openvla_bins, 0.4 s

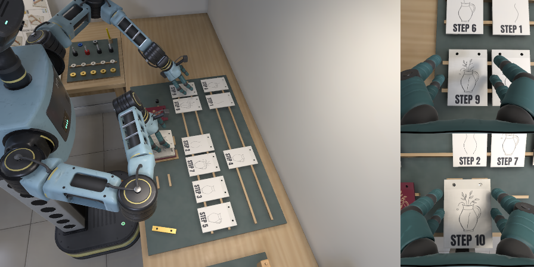R -147 13 974, 34 47 82, 23 80 -55, 74, tips 19 -45 131, 19 45 131, -19 48 131, -19 -47 131. L -69 -234 1200, 52 38 77, 23 80 -55, 80, tips 19 48 131, 19 -48 131, -19 -48 131, -19 48 131. Base. Camera 1711, 5 -57 -82

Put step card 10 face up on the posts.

127 140 147 128 129 129 171 128 128 128 128 128 128 128 126 128 128 129 128 128 128 128 128 128 128 183 128 128 128 128 128 128 128 128 128 128 128 128 128 128 128
